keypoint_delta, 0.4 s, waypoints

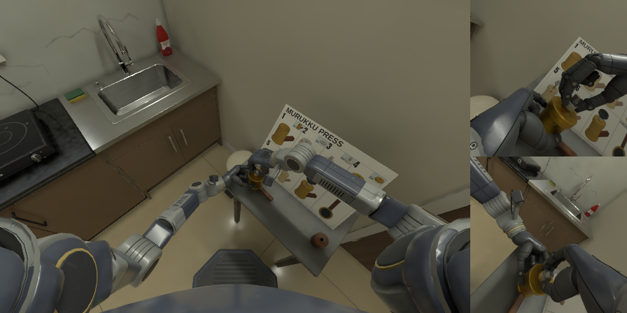R 87 650 345, -1 100 -1, -73 0 68, 17, tips 14 31 124, 25 62 125, 8 63 126, -10 42 56, -22 42 51. L 80 716 347, 95 25 -17, -17 0 -98, 34, tips 16 -13 125, 15 -79 125, 6 -45 63, -10 -43 56, -22 -42 51. Base. Head 0 57. Camera 762, 0 84 54, 100 0 0

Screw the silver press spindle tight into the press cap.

R498501500476501504529501497t506533485i497483494m497481491r500500500l500500500 L500500500502500516496500485t502475496i502524495m500500500r500500500l501501501 B500500500
